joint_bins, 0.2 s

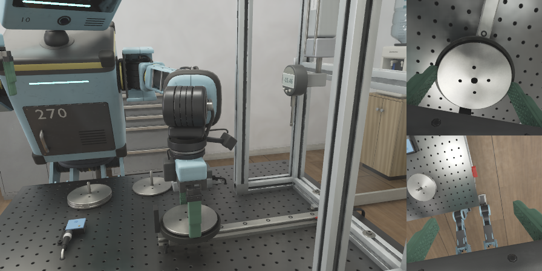R joints 146 29 -87 102 -62 101 -103, 431 -101 1131, 0 0 -100, 0 -100 0, 110. L joints 115 27 -81 45 83 -93 -73, 679 312 912, 0 0 -100, 100 0 0, 104. Torso joints 390. Camera 1193 234 1225, -94 20 -29, 21 98 -2

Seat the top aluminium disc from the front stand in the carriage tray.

128 128 128 128 128 128 128 255 127 128 128 129 128 129 128 218 128
